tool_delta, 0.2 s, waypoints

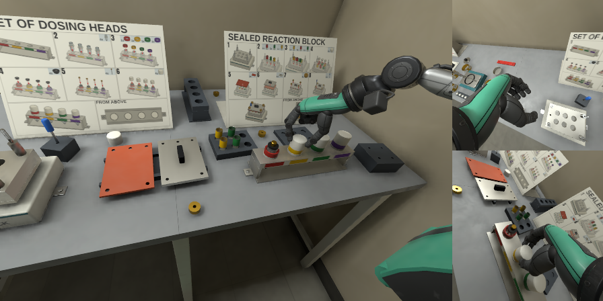R 217 285 383, -1 100 1, -80 -1 60, 27, tips 15 25 124, 25 67 125, 7 68 125, -10 43 56, -22 42 51. L -565 55 213, 35 93 11, 80 -23 -55, 44, tips 15 -17 124, 21 -76 125, 4 -76 125, -12 -76 122, -28 -78 110. Base. Head -26 30. Camera 391, 7 67 74, 99 -10 0

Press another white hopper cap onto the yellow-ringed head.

R500500500500500500485t503535486i497483494m499482492r501500500l500500500 L500500500500500500499t500501500m500500500r500500500l500500500 B500500500
